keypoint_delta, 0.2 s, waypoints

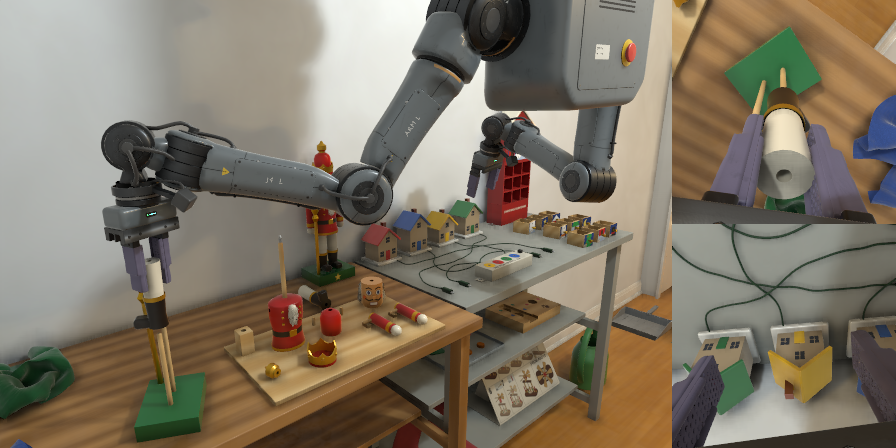R 453 300 1431, -10 96 27, -78 9 -62, 94. L -303 260 664, -1 100 -1, -54 -1 -84, 31. Base. Camera 520, -1 27 96, 100 5 0

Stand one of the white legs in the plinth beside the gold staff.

R501501500500499500500500500 L498508499517500525483499473 B500500500
